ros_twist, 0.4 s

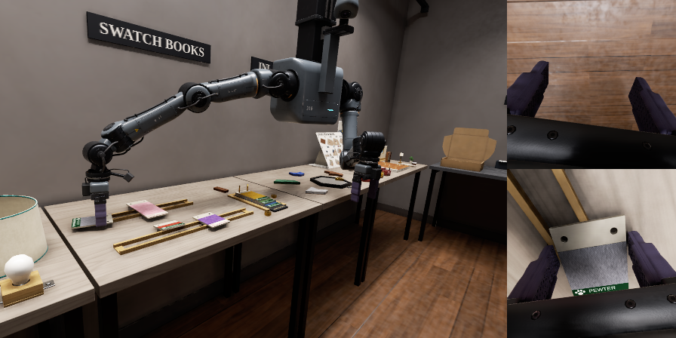R 15 -882 24, 1 -1 -100, 100 -5 1, 80. L 389 -44 102, 0 0 -100, 0 100 0, 94. Base. Camera 971 -950 382, -81 55 -20, 55 83 6

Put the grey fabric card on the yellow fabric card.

right_twist: {linear: {x: 0.000, y: -0.001, z: 0.014}, angular: {x: 0.00, y: 0.00, z: 0.00}}
right_gripper: {position: 0.064}
left_twist: {linear: {x: 0.000, y: 0.000, z: 0.000}, angular: {x: 0.00, y: 0.00, z: 0.00}}
left_gripper: {position: 0.094}
cmd_vel: {linear: {x: 0.000, y: 0.000}, angular: {z: 0.000}}
